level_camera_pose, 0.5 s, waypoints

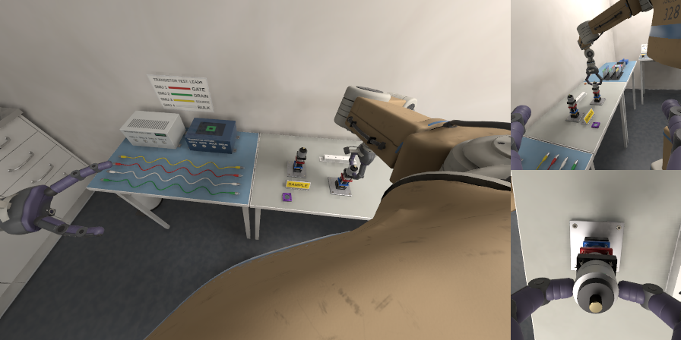R 421 606 428, 0 100 -1, 12 1 99, 35, tips 0 -26 131, 0 26 131. L -318 315 160, 96 7 29, 28 12 -95, 126, tips 0 75 146, 0 -74 147. Base. Camera 746, 0 81 58, 100 0 0
R605651357500600499512501599035t500500500i500500500 L421579290596507529528512405126t500500500i500500500 B500500500

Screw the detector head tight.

R605652357500600500582500557018t500509495i500485493
